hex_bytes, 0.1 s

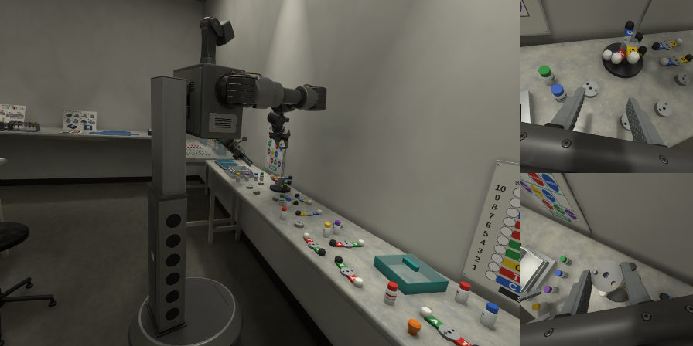R 150 189 1513, 29 74 61, 90 0 -43, 41. L -31 328 1588, 77 64 -4, -6 0 -100, 58. Base. Camera 467, 2 24 97, 100 -9 0

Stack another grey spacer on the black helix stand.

82581382F800800800AF28008008008008008007A0800800800
